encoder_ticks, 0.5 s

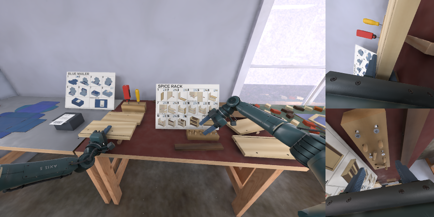R joints 66 54 -61 62 111 -80 -76, 563 -344 849, 15 61 -78, -97 23 0, 76. L joints 79 42 -118 89 -47 -49 -130, 653 191 849, 96 -27 0, 0 0 -100, 16. Torso joints 306. Base. Head -11 29. Camera 119 -17 1260, 86 -16 -49, -19 -98 0
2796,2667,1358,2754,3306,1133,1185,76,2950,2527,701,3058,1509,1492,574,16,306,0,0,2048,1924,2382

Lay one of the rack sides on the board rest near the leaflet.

2737,2682,1426,2830,3417,1119,954,44,3021,2589,670,3241,1423,1556,577,0,306,0,0,2048,1924,2383
